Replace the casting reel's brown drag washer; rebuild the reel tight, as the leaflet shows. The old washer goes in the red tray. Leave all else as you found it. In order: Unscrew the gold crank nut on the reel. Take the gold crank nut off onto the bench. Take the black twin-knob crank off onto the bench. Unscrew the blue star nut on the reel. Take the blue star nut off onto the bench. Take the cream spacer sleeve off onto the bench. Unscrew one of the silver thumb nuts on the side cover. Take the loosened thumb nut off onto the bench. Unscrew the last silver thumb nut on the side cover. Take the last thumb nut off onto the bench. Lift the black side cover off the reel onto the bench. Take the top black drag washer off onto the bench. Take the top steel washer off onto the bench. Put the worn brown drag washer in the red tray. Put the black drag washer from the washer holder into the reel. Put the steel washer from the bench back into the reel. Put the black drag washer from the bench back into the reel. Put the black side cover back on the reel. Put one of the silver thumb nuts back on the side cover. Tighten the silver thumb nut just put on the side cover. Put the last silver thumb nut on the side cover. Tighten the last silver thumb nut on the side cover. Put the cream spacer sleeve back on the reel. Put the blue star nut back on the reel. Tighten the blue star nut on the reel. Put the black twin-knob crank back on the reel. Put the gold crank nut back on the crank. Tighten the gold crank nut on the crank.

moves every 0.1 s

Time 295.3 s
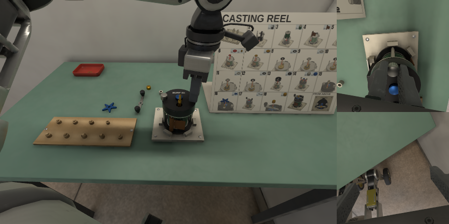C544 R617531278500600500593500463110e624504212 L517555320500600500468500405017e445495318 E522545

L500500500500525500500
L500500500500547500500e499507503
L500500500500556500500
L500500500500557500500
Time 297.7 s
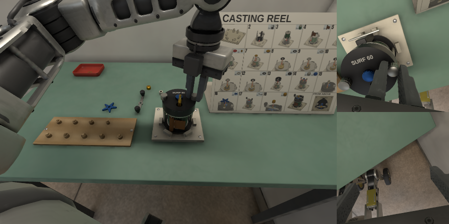C544 R616531278500600500593500463110e624504212 L517556320500600500577500436017e446515324 E522545

L500500500500558500500e501505501
L500500500500554500510
L500500500500534500500
L500500500500512500500
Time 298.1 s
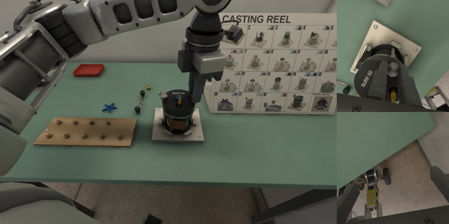C544 R617531278500600500593500463110e624504211 L517556320500600500525500403017e447518324 E522545

hold
hold
hold
L500500500500496500500
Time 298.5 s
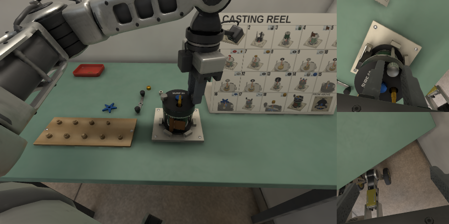C544 R617531278500600500593500463110e624504211 L517556320500600500524500403027e447518324 E522545

L500500500500476500500
L500500500500454500500e499494499
L500500500500444500500
L500500500500442500500
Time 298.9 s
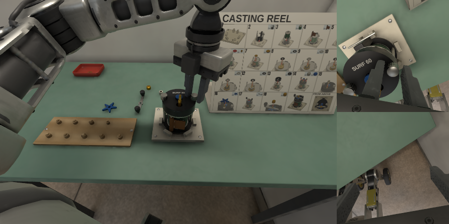C544 R617531278500600500593500463110e624504212 L517556320500600500580500440027e447516324 E522545

L500500500500441500500e499494499
L500500500500441500500
L500500500500442500500e499493499
L500500500500442500500
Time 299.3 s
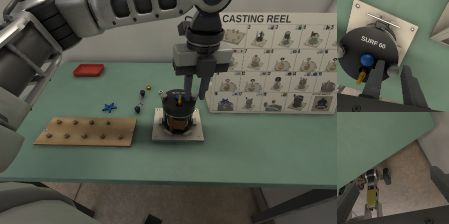C544 R616531278500600500593500463110e624504212 L517556320500600500597500524027e446514323 E522545

L500500500500442500500e499491498
L500500500499442500500
L500500501499442500500
L500500500500442500500
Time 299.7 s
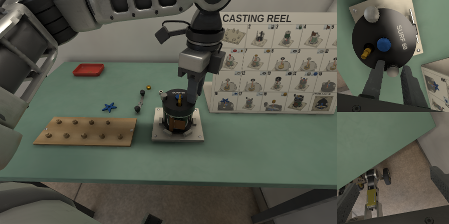C544 R617531278500600500593500463110e624504212 L517556320500600500553500585027e446510323 E522545

L500500500500442501500e499491498
L500500500500442500500
L500500500500441500500
L499500500500441500500e499493498
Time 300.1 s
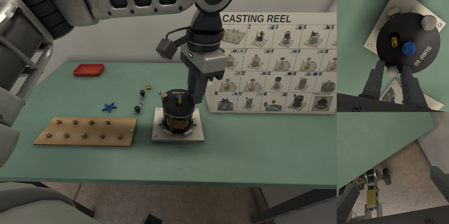C544 R616531278500600500593500463110e624504212 L517556320500600500458500591027e445507322 E522545

L500500500500442500500
L500500500500442500500e499490497
L500500500500442500500
L500499500500442500500
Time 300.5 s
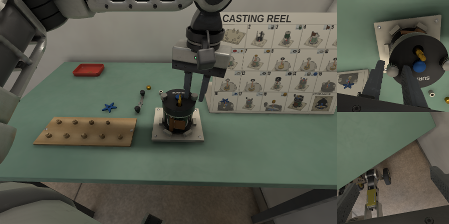C544 R617531278500600500593500463110e624504212 L517556320500600500403500525027e445503321 E522545

L500500499500442500500e499491497
L500500500500442500500
L500500500500442500500e499489496
L500500500500442500500
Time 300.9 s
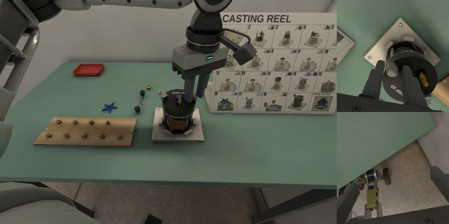C544 R617531278500600500593500463110e624504211 L517556320500600500413500451027e445499319 E522545

L500500500500442500500
L500500500500446500500e500489495
L500500500500466500500
hold
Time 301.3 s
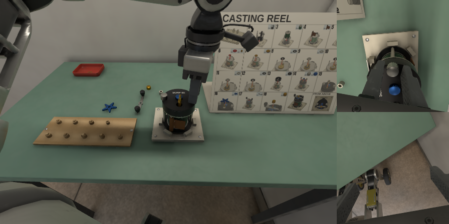C544 R617531278500600500593500463110e624504212 L517556320500600500469500405027e445495318 E522545

L500500500
L500500500500500500500
hold
L500500500500500500473
hold
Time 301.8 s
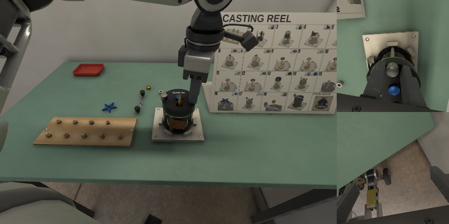C544 R617531278500600500593500463110e624504212 L517556320500600500469500405016e445495318 E522545

hold
hold
L500500500500504500500
L500500500500525500500
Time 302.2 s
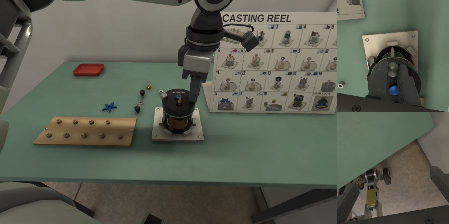C544 R617531278500600500593500463110e624504212 L517556320500600500462500407016e445495318 E522545

L500500500500546500500
L500500500500556500500e498509504
L499500500500558499500
L499500500500558500500
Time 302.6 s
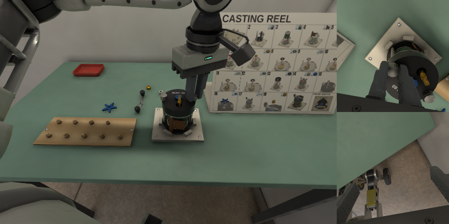C544 R616531278500600500593500463110e624504212 L517556320500600500410500456016e445500320 E522545

L500500501500558500500e500509503
L500500501500558500500
L500500501500558500500
L500500501500558500500e500509503
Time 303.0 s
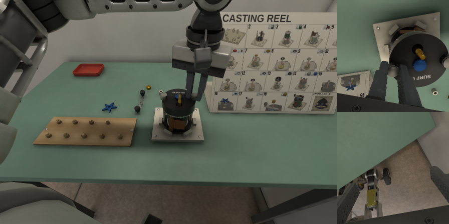C544 R617531278500600500593500463110e624504212 L517556320500600500414500551016e445504321 E522545

L500500501500558500500
L499500500500558500500e500507502
L499500500500558500500
L500500500500559500500
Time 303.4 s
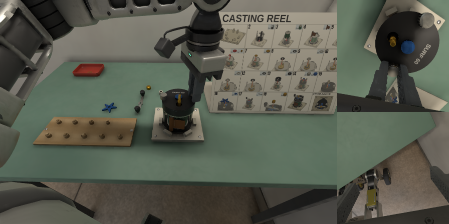C544 R616531278500600500593500463110e624504212 L517556320501600500484500599016e445508322 E522545

L500501501500559501500e502507502
L500500501500558501500
L500500500500558500500e501505501
L500500500500558500500
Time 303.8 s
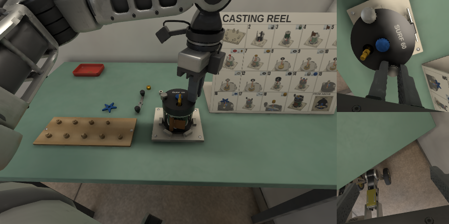C544 R617531278500600500593500463110e624504211 L517556320500600500557500582016e446511323 E522545

L500500500500558500500
L500500500500558500500e501505501
L500500500500558500500
L500500499500558500500
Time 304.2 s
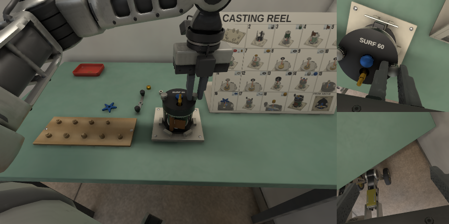C544 R617531278500600500593500463110e624504212 L517556320500600500600500497016e446513323 E522545

L500500499500558500500e502505501
L500500499500559500500
L500500499500559500500
L500500500500558500500e501503500
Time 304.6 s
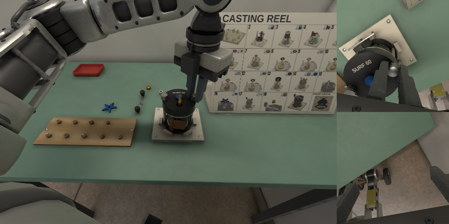C544 R617531278500600500593500463110e624504212 L517556320500600500561500421016e447516324 E522545

L500500500500554500510
L500500500500534500500
L500500500500512500500
hold
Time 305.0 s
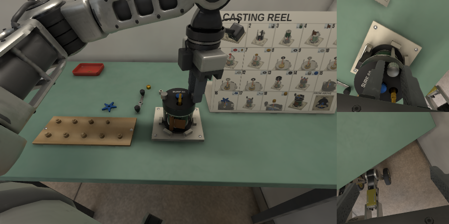C544 R617530278500600500593500463110e624504212 L517555320500600500524500403026e447517324 E522545

L500500500500496500500
L500500500500476500500
L500500500500454500500
L500500500500444500500e499492499
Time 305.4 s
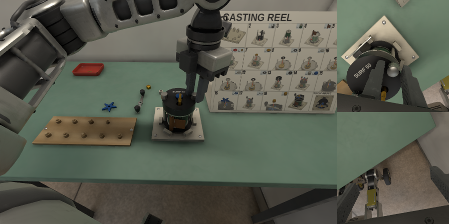C544 R616530278500600500593500463110e624504212 L517555320500600500565500424026e447516324 E522545

L500500500500442500500
L500500500500442500500
L500500500500443500500
L500500501500443500500e499493499
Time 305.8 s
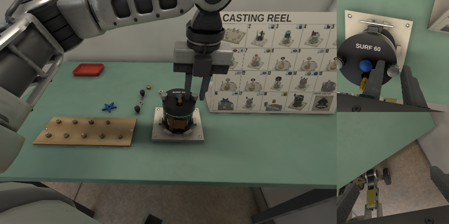C544 R617531278500600500593500463110e624504212 L517556320500600500600500501026e446514324 E522545

L500500501500442500500
L500500501500442500500
L500500500500442500500e499492498
L500500500500442500500
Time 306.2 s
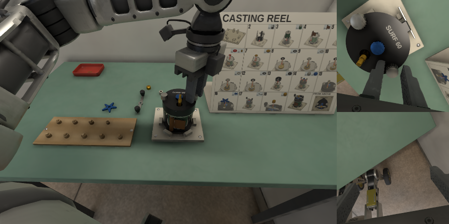C544 R617531278500600500593500463110e624504211 L517556320500600500563500578026e446511323 E522545

L500499500500443500500
L499500500499443500500
L499500500500442500500e498491498
L499500500500442500500
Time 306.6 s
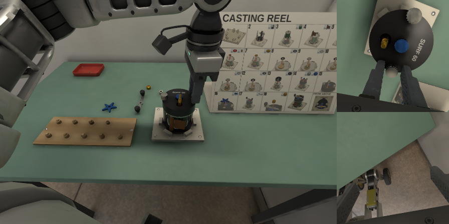C544 R616531278500600500593500463110e624504212 L517556320500600500481500598026e445508322 E522545

L500500500500443500500
L500500500500443500500e499493498
L500500500500442500500
L500500499500442500500e499490497
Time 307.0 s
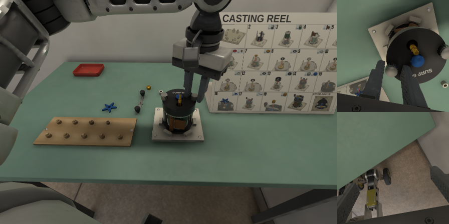C544 R617531278500600500593500463110e624504212 L517556320500600500419500558026e445505321 E522545

L500500499500442500500
L500500500500443500500
L500500500500447500500e499491497
L500500500500466500500
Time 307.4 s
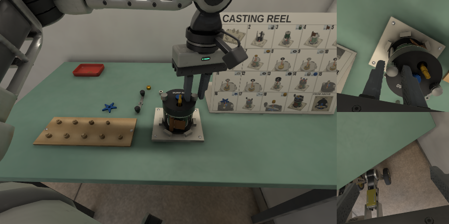C544 R616531278500600500593500463110e624504211 L517556320500600500404500472026e445501320 E522545

L500500499500488500500
hold
hold
L501499501
L501500501500500500474
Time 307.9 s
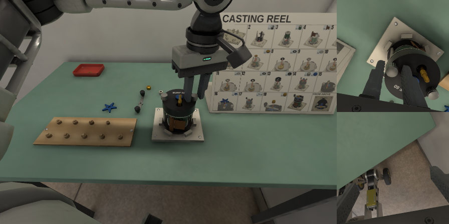C544 R617531278500600500593500463110e624504212 L517556320500600500405500468026e445501320 E522545

hold
hold
L500500500
L500500500500504500500
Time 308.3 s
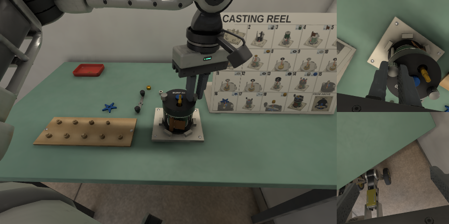C544 R617531278500600500593500463110e624504211 L517556320500600500405500467016e445501320 E522545

L500500500500523500500
L500500500500544500500
L500500500500554500500e500507502
L500500500500556500500
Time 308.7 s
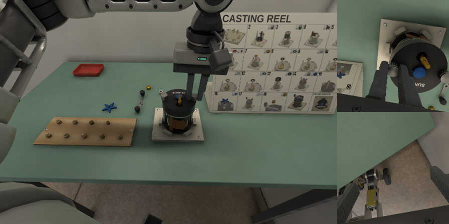C544 R617531278500600500593500463110e624504211 L517556320500600500402500522016e445503321 E522545

L500500500500556500500
L500500500500556500500e500507502
L500500500500555500500
L500500500500555500500
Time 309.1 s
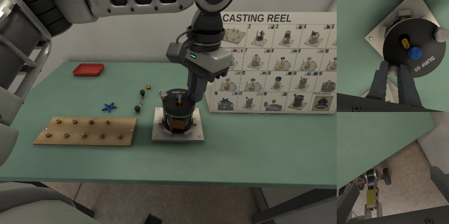C544 R617531278500600500593500463110e624504212 L517556320500600500452500587016e446507322 E522545

L499500500500556500500e500507502
L499500500500556500500
L500500500500556500500
L500500500500556500500e501505501
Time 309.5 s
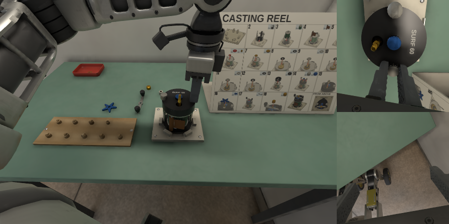C544 R616531278500600500593500463110e624504212 L517556320500600500533500594016e446510323 E522545

L500500501500556500500
L500500500500556500500
L500500500500556500500
L500500500500556500500e501504501
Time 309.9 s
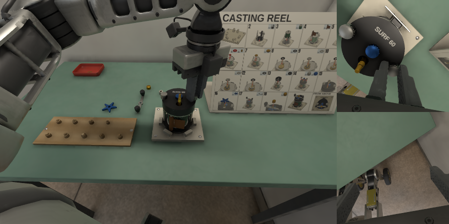C544 R617531278500600500593500463110e624504212 L517556320500600500592500538016e446513323 E522545

L500500500500556500500
L500500500500553500500
L501500500500534500500
L501500500500513500500
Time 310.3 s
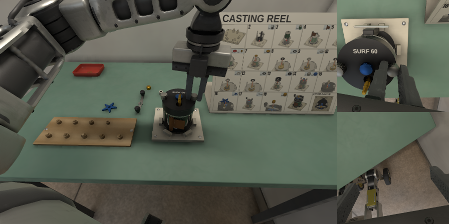C544 R617531278500600500593500463110e624504212 L517556320500600500596500471017e447515324 E522545

hold
hold
L500500500500509500500
L500500500500517500500e499499500
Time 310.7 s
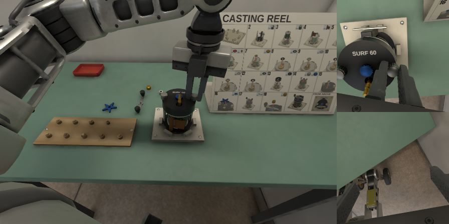C544 R617531278500600500593500463110e624504212 L517556320500600500593500464017e447516324 E522545

L501500500500513500500
hold
hold
L500500500500500499510
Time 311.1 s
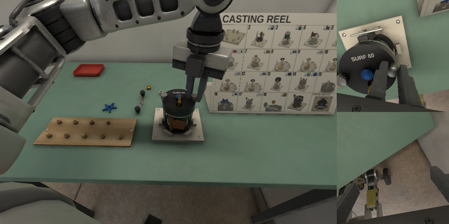C544 R617531278500600500593500463110e624504211 L517556320500600500588500453016e447515324 E522545

hold
L500500500500500500500
L500500500
hold
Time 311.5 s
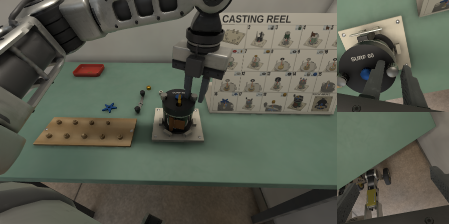C544 R617531278500600500593500463110e624504211 L517556320500600500588500453026e447515324 E522545

hold
L500491500
L499484502
L493484512e493488497
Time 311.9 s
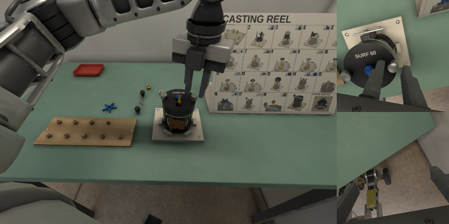C544 R617531278500600500593500463110e624504212 L517552321500600500588500453026e447514324 E522545

L485490523e485486496
L478496535e479494497
L473503544e478502498
L471511547
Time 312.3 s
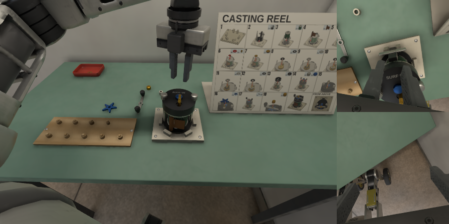C544 R616531278500600500593500463110e624504212 L507551337500600500588500453026e439511322 E522545

L472517546
L474525543
L476531539
L481538530
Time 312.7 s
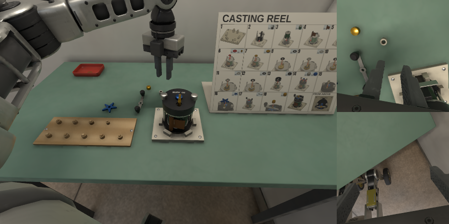C544 R617531278500600500593500463110e624504211 L496563355500600499588500453026e433517322 E522545

L487541521
L493534512
L498523504
L500511500
